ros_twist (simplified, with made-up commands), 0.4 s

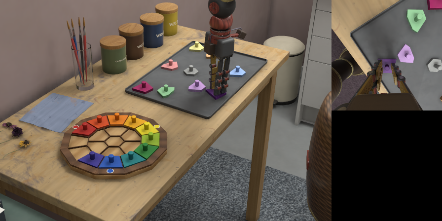R 496 -251 887, 1 0 -100, 68 -73 1, 27. Base. Camera 339 1233 1721, 18 -83 -53, -98 -21 0

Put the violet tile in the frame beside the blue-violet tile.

twist: {linear: {x: 0.000, y: 0.000, z: 0.000}, angular: {x: 0.00, y: 0.00, z: 0.00}}
gripper: {position: 0.000}
cmd_vel: {linear: {x: 0.000, y: 0.000}, angular: {z: 0.000}}
